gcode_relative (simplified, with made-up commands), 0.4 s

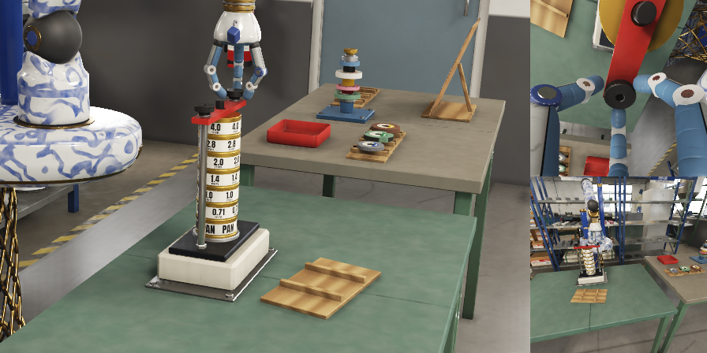R 422 -94 1075, 0 0 -100, -83 57 0, 38, tips 0 -27 147, 23 13 146, -24 14 146. Base. Camera 427 -1747 1384, 3 96 -28, 100 -2 4

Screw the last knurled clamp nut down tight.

G91 G1 X0.0 Y0.0 Z0.0 A0.0 B0.0 C1.0 S28.4
M100 (thumb) 0.0 5.4 0.1
M100 (index) -3.7 -2.2 0.0
M100 (middle) 4.3 -2.0 0.1
